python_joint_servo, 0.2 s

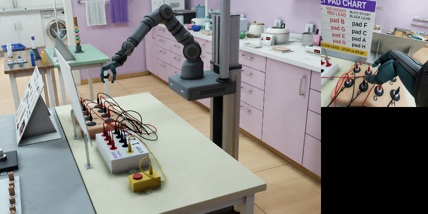R joints 25 31 42 102 19 0 4, 600 177 977, 18 60 -78, 98 -15 11, 17, tips 12 19 104, 13 61 106, 6 36 62. Torso joints 520. Base. Camera 964 1898 1456, -32 -88 -34, -93 36 -4
arm.servo_j([0.433, 0.544, 0.740, 1.789, 0.331, 0.000, 0.073])
arm.gripper.move(0.017)
arm.move_thumb(0.012, 0.019, 0.104)
arm.move_index(0.013, 0.061, 0.106)
arm.move_middle(0.006, 0.036, 0.062)
torso.move(0.520)
base.move(0.000, 0.000, 0.000)

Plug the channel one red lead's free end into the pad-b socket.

finish()
